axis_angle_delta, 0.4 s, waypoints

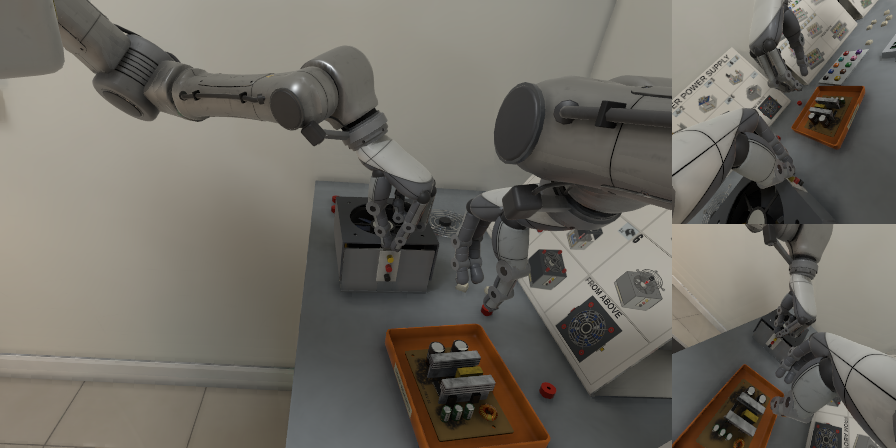R 402 -350 153, 0 0 -100, 62 79 0, 28, tips 15 28 134, 26 73 135, 7 73 135, -11 44 71. L 463 -201 116, 0 0 -100, -31 95 0, 0, tips 17 -42 134, 19 -55 135, 7 -48 74, -11 -44 65. Base. Camera -1 -447 438, 69 52 -50, 63 -77 7

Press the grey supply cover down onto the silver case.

right position: 0.0 0.0 0.0; gripper: 2.8; thumb: 0.0 0.0 0.0; index: 0.0 0.0 0.0; middle: 0.0 -0.1 0.0; ring: 0.0 0.0 0.0
left position: 0.3 0.2 -1.1; gripper: 0.0; thumb: 0.0 -0.3 -0.1; index: 0.0 0.3 -0.1; middle: 0.0 0.0 0.0; ring: 0.0 0.0 0.0
base: 0.0 0.0 0.0
